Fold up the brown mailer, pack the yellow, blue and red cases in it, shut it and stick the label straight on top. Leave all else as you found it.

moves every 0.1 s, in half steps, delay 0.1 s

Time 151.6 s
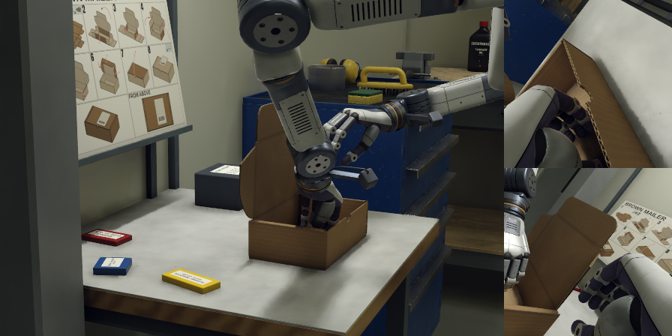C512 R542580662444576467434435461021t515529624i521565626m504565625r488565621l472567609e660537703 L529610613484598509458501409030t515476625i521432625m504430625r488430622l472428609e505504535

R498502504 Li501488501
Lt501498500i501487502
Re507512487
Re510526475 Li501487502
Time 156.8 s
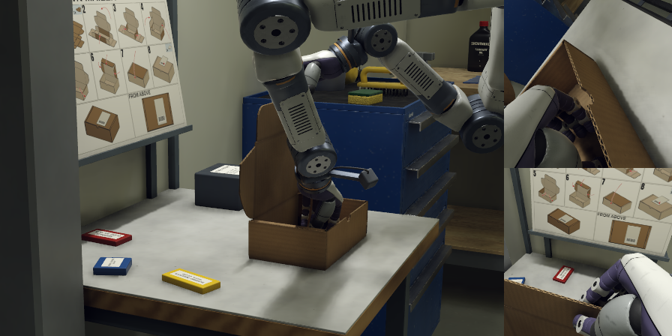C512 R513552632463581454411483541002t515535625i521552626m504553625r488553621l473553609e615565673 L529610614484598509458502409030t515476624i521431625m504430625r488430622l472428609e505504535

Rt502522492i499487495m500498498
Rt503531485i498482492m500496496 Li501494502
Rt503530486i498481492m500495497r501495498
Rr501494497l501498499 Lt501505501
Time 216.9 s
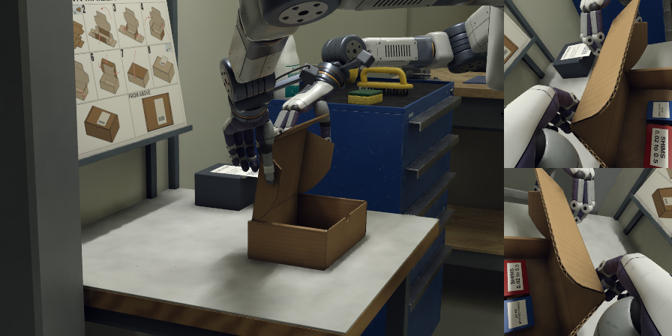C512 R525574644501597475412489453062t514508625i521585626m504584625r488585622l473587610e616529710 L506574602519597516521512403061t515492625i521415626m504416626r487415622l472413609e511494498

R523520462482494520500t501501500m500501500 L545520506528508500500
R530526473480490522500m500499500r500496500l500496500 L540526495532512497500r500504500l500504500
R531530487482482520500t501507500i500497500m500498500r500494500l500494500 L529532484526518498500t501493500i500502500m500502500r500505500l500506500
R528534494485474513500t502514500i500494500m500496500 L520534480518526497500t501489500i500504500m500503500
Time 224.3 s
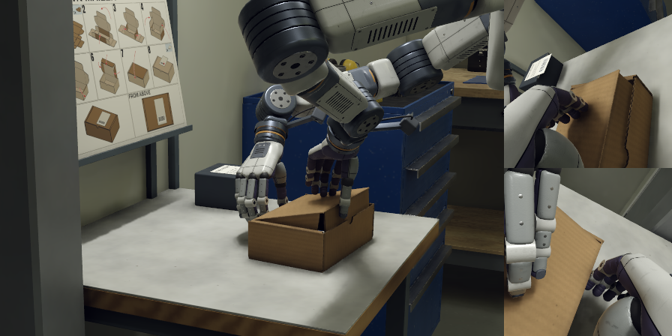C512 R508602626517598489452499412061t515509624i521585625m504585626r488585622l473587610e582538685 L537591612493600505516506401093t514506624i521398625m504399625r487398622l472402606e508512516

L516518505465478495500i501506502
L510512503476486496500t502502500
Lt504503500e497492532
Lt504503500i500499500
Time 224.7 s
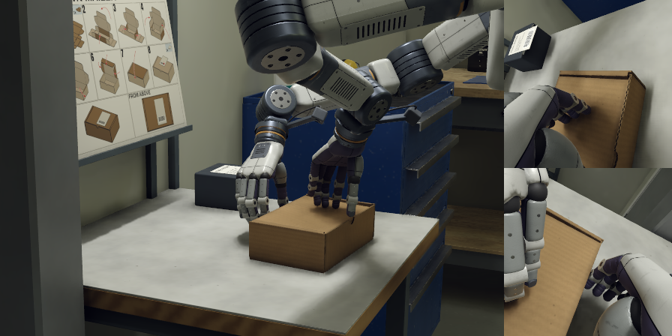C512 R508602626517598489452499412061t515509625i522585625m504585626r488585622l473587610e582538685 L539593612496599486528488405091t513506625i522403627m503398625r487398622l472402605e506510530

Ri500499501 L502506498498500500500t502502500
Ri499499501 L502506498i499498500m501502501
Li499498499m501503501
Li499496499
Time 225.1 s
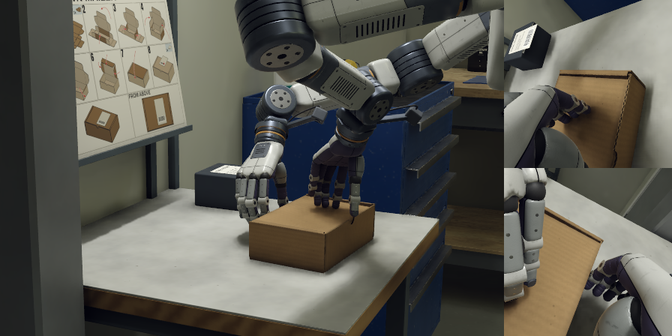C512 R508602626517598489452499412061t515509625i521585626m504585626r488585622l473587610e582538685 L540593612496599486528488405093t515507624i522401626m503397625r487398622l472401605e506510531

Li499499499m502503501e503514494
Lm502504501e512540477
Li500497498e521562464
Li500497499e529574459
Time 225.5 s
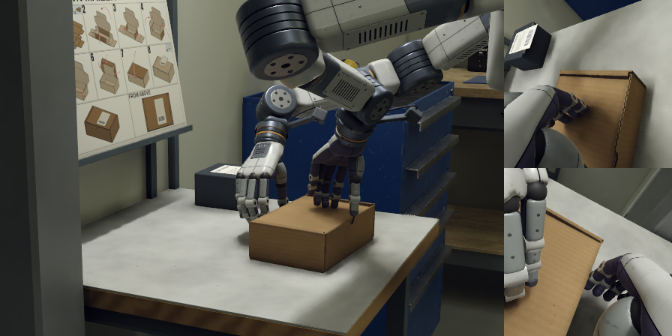C512 R508602626517598489452499412061t515509625i521585626m504585626r488585622l473587610e582538685 L539593612495599486528488405093t515508624i521401625m504398625r487398622l472401605e508516527

Le535576461
Li500500501e539576465
Lm501504501e542574468
Ll500498499e546572472
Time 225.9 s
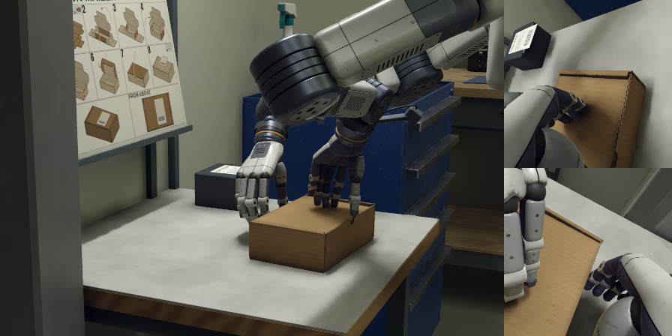C512 R508602626517598489452499412061t515509625i521585626m504585626r488585622l473587610e582538685 L540593612496599486528488405095t515508624i521398625m504398625r487398622l472401605e515530520

Le548570476
Le552568480
L500508496e557568483
Rt500502500m500497500r500498500l500499500 Lt500498500i500499500m501505501r500502500l500502501e559564487
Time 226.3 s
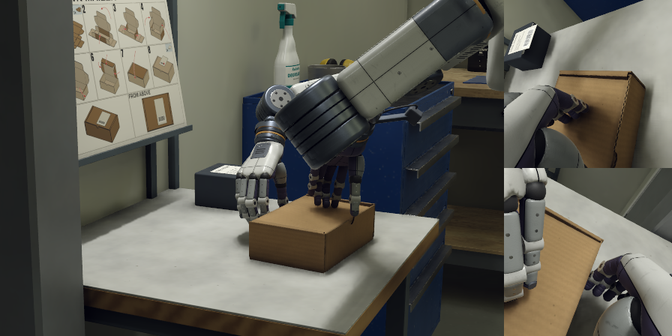C512 R508602626517598489452499412061t515509625i521585626m504585626r488585622l473587610e582538685 L540593612496599486528488405094t515508624i521399626m504399625r487398622l472399604e524543516

R499472516500504500500t500512500i500490500m500488500r500488500l500489500 L490488501503508494500t500488500i500509500m500513500r500511500l500510504e537534483
R497432536500512500500 L478462506513518489500m500512500
R509408555500518504500i500490500m500494500r500495500 L457442486523528490500t500490499i500509499m500511499r500511500l500508503
R529414562499520508500m500497500r500497500 L444442449526532494500t500490500i501508499m500512500r500511500l500513502
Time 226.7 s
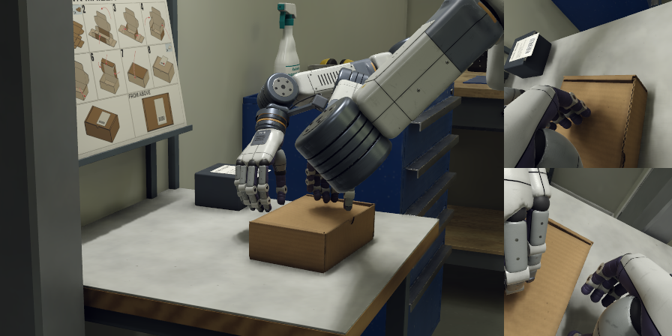C512 R508594630516598489448499415041t515519625i521576626m504574626r488575622l473577610e583535688 L537589613500600492520492402073t515497625i520408626m504410625r487408622l472408608e528546513

R560430565497522514500t500502499i500496499m500498499e596470588 L435448417526534500500t500488500i500510500m500512500r500511500l500515501
R582446565496524520500t500499500i500499500m500499500r500498500l500501500e626472590 L434452409528534502500t500487500i500512500m500512500r500512500l500513500
R598460566494524525500t499500500l500499500 L433462417524536500500t500490500i500512500m500505500r500510500l500503500
R600464570494524527500t500501500i500498500m500498500r500497500 L426476432518536498500t500498500i500510500m500505500r500505500l500502500
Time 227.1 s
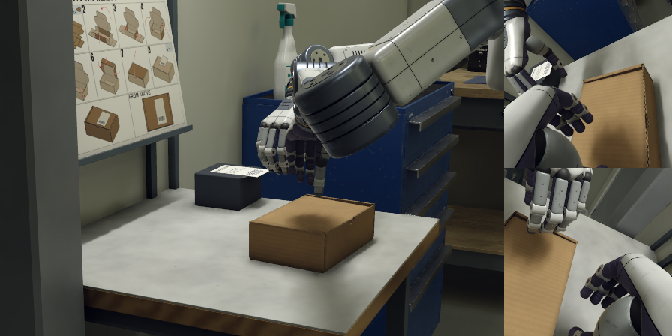C512 R519581643503599486436491424037t515521624i521572626m504573625r488574622l473576610e600529705 L526579599500600509497509400047t515484624i521420626m504424625r487422622l473424609e527531492

R600464572494524527500t500504499i500496499m500498499l500496500 L423488446512540497500t500498500i500505500r500504500
R598464568494526527500t500501500i500498500m500498500r500498500l500501500 L424496452510542497500t500500499i500501500m500501500
R569474558494528525500t500505500i500497500m500499500r500499500l500498500 L430498460508540497500t500494499i500502499m500501499
R528488546494532521500t501512498i500493499m500497500 L443500465508534497500t500499500i500501500m499500500
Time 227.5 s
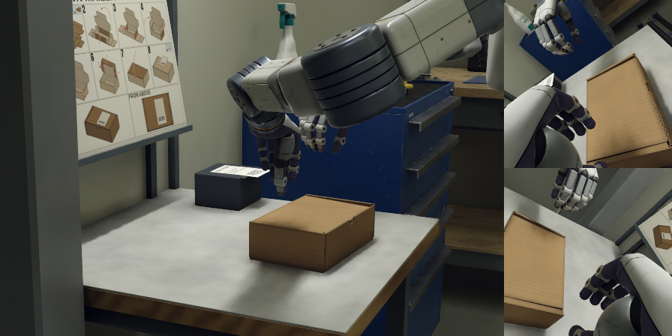C512 R538573656482597483427476436033t515523624i521570625m504571625r488571622l473574610e631521716 L511576589505598517472518406039t515481624i521426626m504427625r487427622l473425609e528521483

R495498539494536521500t500501500i500501500m500499500 L462502477506522498500t500496500i500503500m500502500
R485502535492536521500i500503500 L481502490502510500500t501494499i500505500m500503500
R487500535492536521500 L496502498t500500501i500499500m501500500
R489500531492536521500 Li500498500m500499500
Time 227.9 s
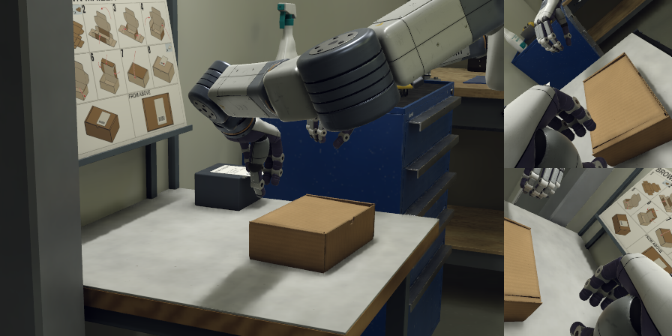C512 R537572664465592485419462456029t515526624i521569625m504569625r488571622l473573610e645517717 L504576585508598519460521411031t516475624i521431625m504429625r487427622l473425609e527522485

R489498531494538521500 Lt499504501
R487500533494538521500
R485500535494538521500
R485502535494538521500
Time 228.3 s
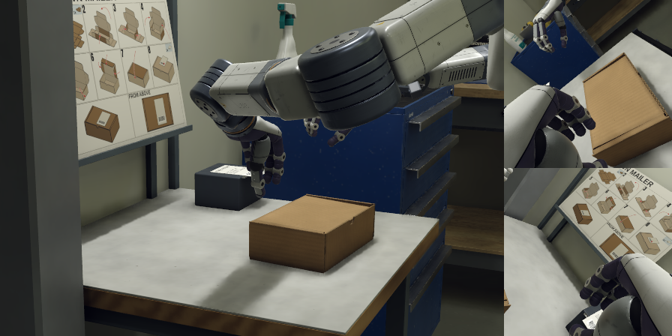C512 R534571670450586491417449478031t515524624i521570625m504570625r488571622l473573610e654529710 L505576585508598519460521411036t515479625i521428625m504427625r487427622l473425609e527522485

R487502535494538523500
R487502535494538521500
R480518530498538522500
R470538523502538524500
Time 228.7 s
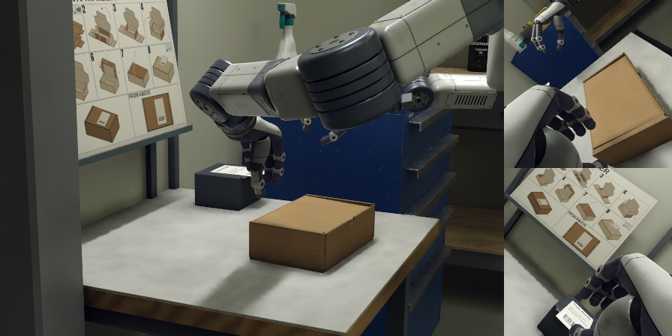C512 R530572678435576503424435504031t515524624i521570625m504570625r488571622l473573610e661553686 L505576585508598519460521411037t515479625i521428625m504427625r487427622l473425609e527522485

R465556515506536526500
R461560511506536526500
R461562509506536526500
R460562507506534524500
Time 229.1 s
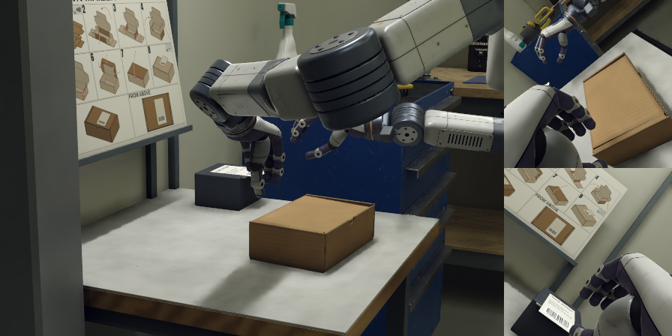C512 R523582682426564522439423518031t515524624i521570625m504570625r488570622l473573610e654572650 L505576585508598519460521411037t515479625i521428625m504427625r487427622l473425609e527522485

R470546503505526518500
R484522499
hold
hold
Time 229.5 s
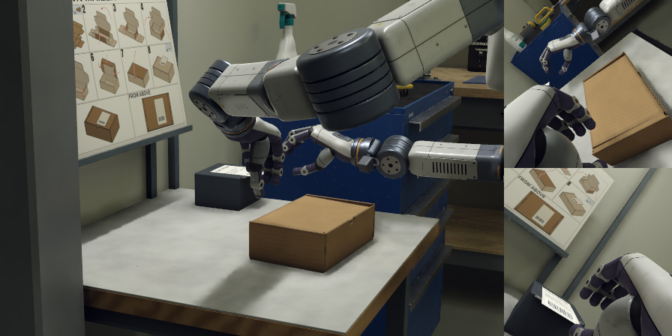C512 R519588683425557532447418523031t515524624i521570625m504570625r488570622l473573610e644574632 L504576585508598519460521411037t515479625i521428625m504427625r487427622l473425609e527522485

hold
R500500500
hold
hold
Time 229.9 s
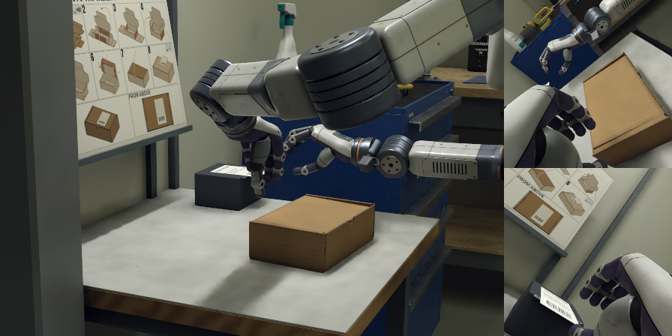C512 R519588683425557532447418523031t515524624i521570625m504570625r488570622l473573610e644574632 L505576585508598519460521411037t515479625i521428625m504427625r487427622l473425609e527522485

L500500498
hold
hold
hold
R482522505505500510500r500496500l500496500
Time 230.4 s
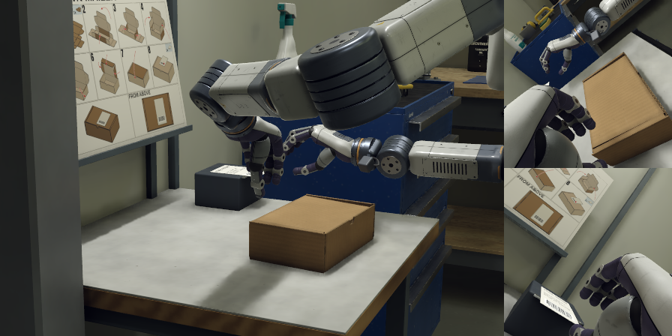C512 R519588683425557532447418523031t515524624i521570625m504570625r488570622l473573610e644574632 L505576585508598519460521411037t515479625i521428625m504427625r487427622l473425609e527522485

R467540511507500517500t501508499i500496499m500498500e449504494
R457546512507500517500t500504500i500496500m500496500e440504505
R455532516505500514500t501509498i500495499m500497499e448502522
R455518518t499499501i500498501m500498500e454502528
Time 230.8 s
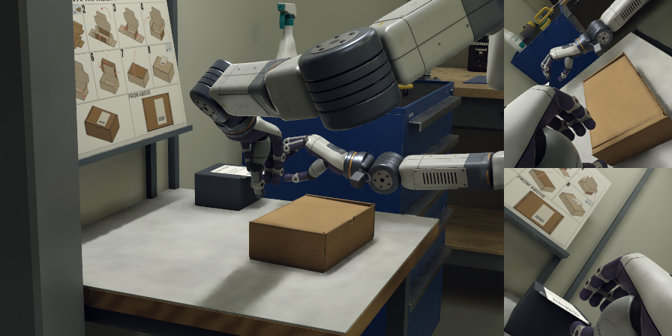C512 R514593684420550534454413520024t516529624i521567625m504568625r488567622l473569610e636575631 L505576584508598519460521411037t515479625i521428625m504427625r487427622l473425609e527522485

R457506520t500507498i500497499m500498499e458500532
R457500520t499496501i500501500m500501500e460498527
R459500517t500497501i500501500m500500501
R471500510
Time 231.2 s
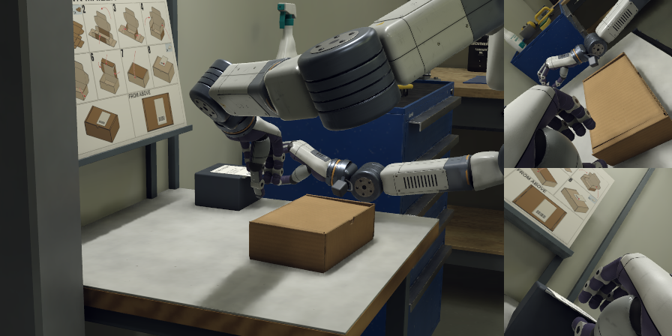C512 R506595688419547535457412518017t515533623i521564625m504565624r488567622l473569610e628575637 L505576585508598519460521411037t515479625i521428625m504427625r487427622l473425609e527522485

hold
hold
Rt500506500i500496500m500494500r500495500l499495500
hold
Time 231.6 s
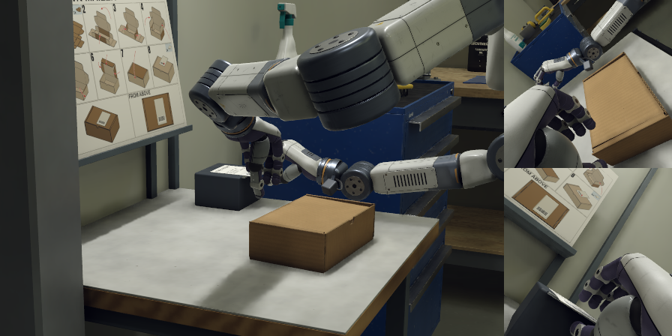C512 R502595689419547535457412519024t515528625i521566625m504566626r488567622l473569610e624574639 L505576585508598519460521411037t515479625i521428625m504427625r487427622l473425609e527522485

Ri500495500m500494499r500494500l500494500
Rt500505500i500495500m500494499r500494500l500494500
Rt500505500i500495500m500494500r500495500l500494500
Rt500505500i500495500r500494500l500494500
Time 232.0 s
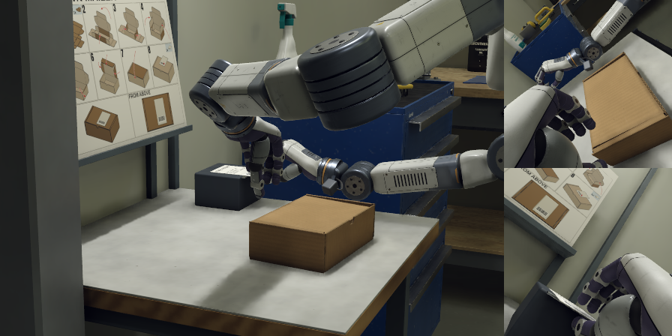C512 R502595689419547535457412519011t515534625i521561625m504559625r488560622l472562610e624574638 L505576585508598519460521411037t515479625i521428625m504427625r487427622l473425609e527522485

Rt500505500i500495500m500495500r500494500l500493499
Rt500505500i500495500m500495500r500494500
Rt500505500i500495500m500499500
R498502502t500507498i500497499m500497499r500496499l500496500
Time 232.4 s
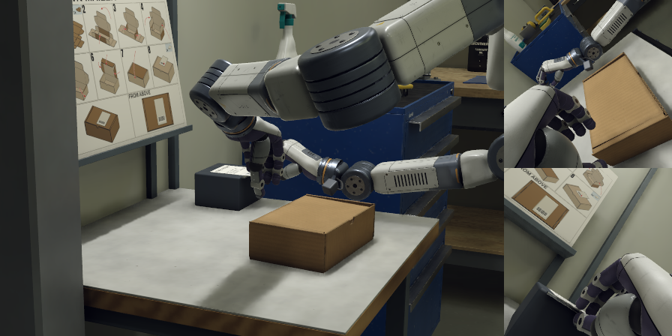C512 R502595689419547535457412519001t515538625i521555626m504554626r488553622l472554609e624574638 L505576584508598519460521411037t515479625i521428625m504427625r487427622l473425609e527522485

Rt502519492i499492496m500494496
Rt503529486i499487493m501491495r501495498
Rt504530485i499485493m501490495r501494497
Rm501490495
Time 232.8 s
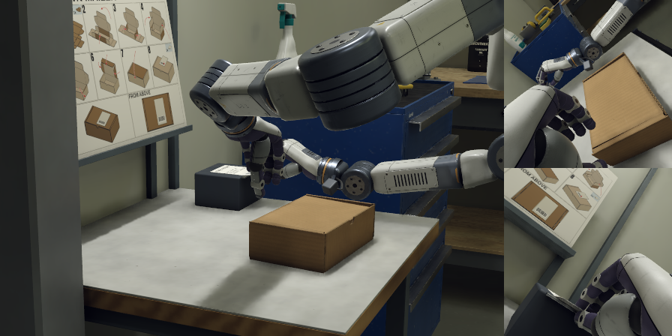C512 R502595689419547535457411518000t515541624i521553625m504554626r487552622l472550609e624574639 L505576584508598519460521411037t515479625i521428625m504427625r487427622l473425609e527522485

hold
hold
Rt503528486e505500508
Re510500519
Re512500529
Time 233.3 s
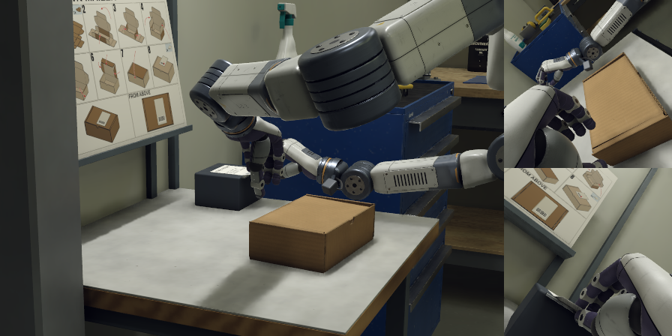C512 R502595689419546535457411518000t515542624i522553625m505553625r488552622l472550609e624574639 L505576584508598519460521411037t515479625i521428625m504427625r487427622l473425609e527522485

Re513500533
R500504500e513498533
Re513498535
Re511496537
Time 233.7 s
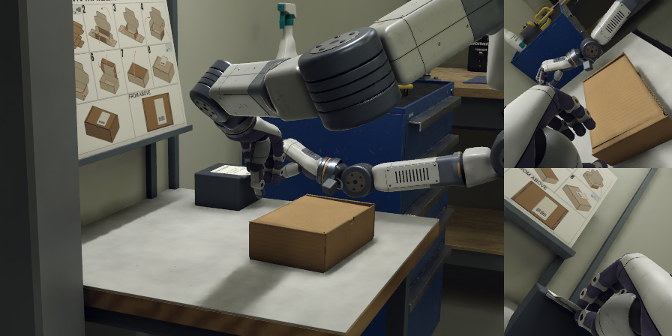C512 R502595690419546535457411518000t515542624i522553625m505553625r488552622l472550609e627574646 L505576584508598519460521411037t515479625i521428625m504427625r487427622l473425609e527522485

Re511496539
Re509494541
Re508492544
Re508490546
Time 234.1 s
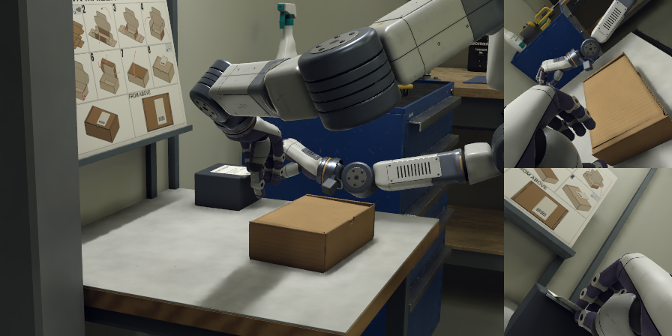C512 R502595690419546535457411518000t515542624i522553625m505553625r488552622l472550609e629574652 L505576584508598519460521411037t515479625i521428625m504427625r487427622l473425609e527522485

Re506488548
Re504486552
Re501484554
Re499482556
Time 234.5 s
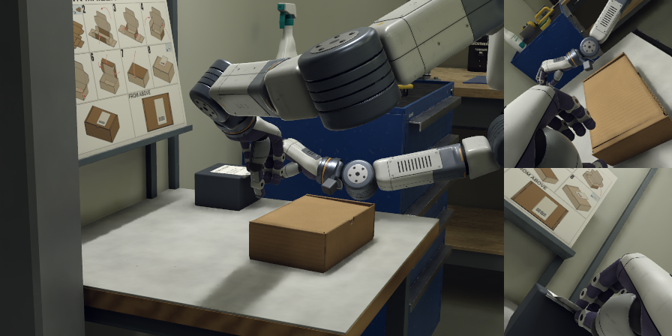C512 R502595690419546535457411518000t515542624i522553625m505553625r488552622l472550609e630571661 L505576584508598519460521411037t515479625i521428625m504427625r487427622l473425609e527522485

Re495478559
Re491474561
Re487470559
R500504498e483468560
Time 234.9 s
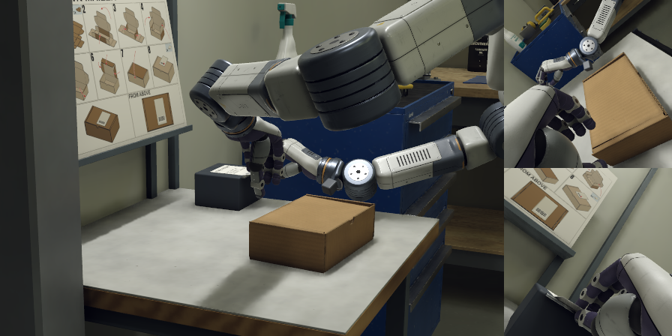C512 R502595690419546535457411518000t515542624i522553625m505553625r488552622l472550609e629566675 L505576584508598519460521411037t515479625i521428625m504427625r487427622l473425609e527522485

Re479466556
Rr501493497e476464554
Re476466548
R504496498
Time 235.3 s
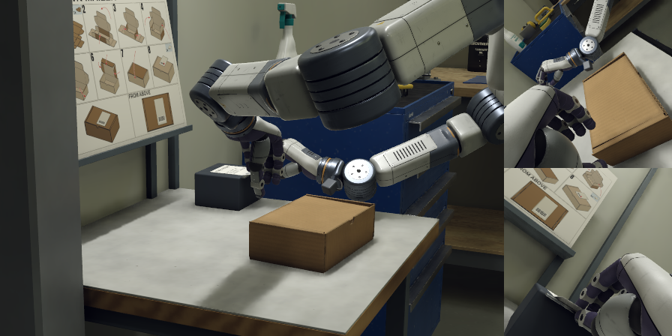C512 R502595690419546535457411518000t515542624i522553625m505553625r487552622l472550609e624559685 L505576585508598519460521411037t515479625i521428625m504427625r487427622l473425609e527522485

R508486495
R519466490e524488518
R529450488
R533438487
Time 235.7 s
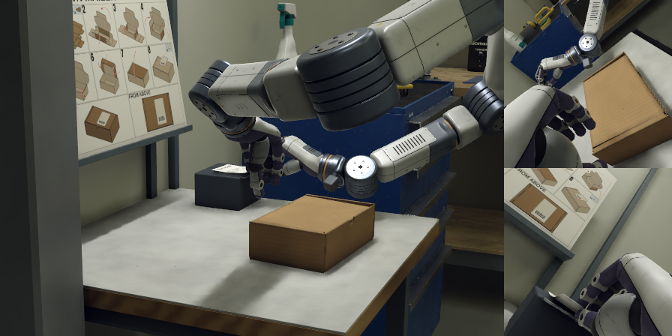C512 R504591688419547535457412518000t516544624i522553625m505553625r488547620l472550609e628556689 L504576584508598519460521411037t515479625i521428625m504427625r487427622l473425609e527522485

R533434487t503525487i498484493r500501501
R533430485
R535434481
R535448461 L500500500
